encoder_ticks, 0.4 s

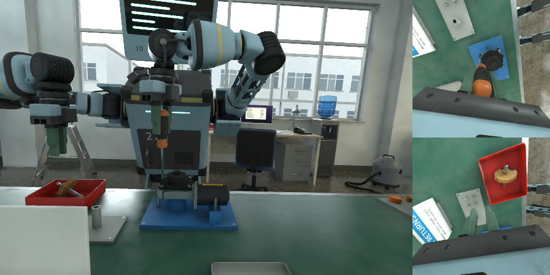R joints 129 56 -83 120 -79 100 -24, 435 -253 187, 1 0 -100, -100 2 -1, 19. L joints 154 15 -103 98 122 -83 135, 438 19 253, 0 0 -100, -85 53 0, 29. Torso joints 370. Base. Camera 995 107 318, -99 6 -15, 5 100 4
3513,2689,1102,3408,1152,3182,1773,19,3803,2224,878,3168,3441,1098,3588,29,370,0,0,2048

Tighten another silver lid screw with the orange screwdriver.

3513,2689,1101,3408,1152,3182,1772,19,3800,2222,877,3166,3438,1100,3588,0,370,0,0,2048
